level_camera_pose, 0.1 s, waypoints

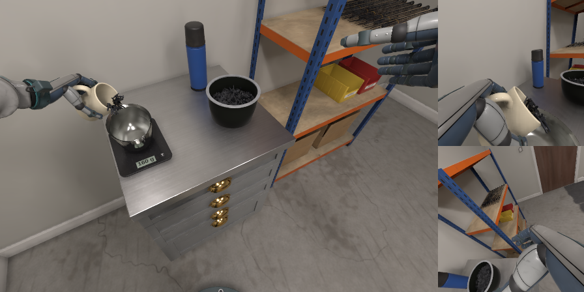R 234 154 321, -52 48 71, 85 36 39, 93, tips 15 -10 122, 21 103 119, 4 105 123, -13 105 119, -28 101 98. L -335 382 477, 51 83 22, 9 21 -97, 70, tips 12 -4 123, 21 -91 122, 4 -87 123, -12 -88 119, -28 -88 105. Camera 571, 0 77 64, 100 0 0
R558538330448548571585536539093t500500500i500500500m500500500r500500500l500500500 L416595369551583522509521403070t500500500i500500500m500500500r500500500l500500500

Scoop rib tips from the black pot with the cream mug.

R559538330 L416597369541588523507522403055t506447483i499527500m501518497r500505500l500501501
